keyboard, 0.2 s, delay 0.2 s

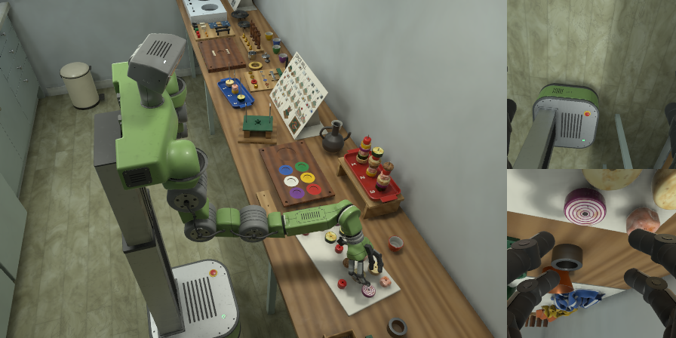R 403 1193 667, 39 82 -41, 72 1 70, 57, tips 18 -36 146, 18 37 146, -18 36 147, -18 -36 147. L -441 1133 1650, 0 100 0, 93 0 37, 126, tips 18 74 147, 18 -74 147, -18 -74 147, -18 74 147. Base. Camera 2141, 0 71 70, 100 0 0

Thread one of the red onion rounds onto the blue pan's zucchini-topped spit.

R> f1 s1
